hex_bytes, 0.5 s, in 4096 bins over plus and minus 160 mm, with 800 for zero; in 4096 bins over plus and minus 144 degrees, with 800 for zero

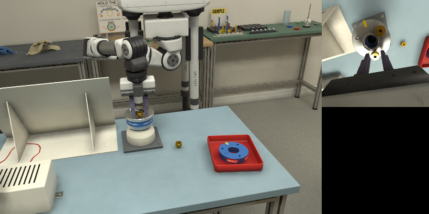R -90 449 865, 0 100 1, 99 0 11, 31. Base. Camera 588, -2 45 89, 100 4 0

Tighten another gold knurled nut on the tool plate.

7FA8028098017FE755EBF800800800
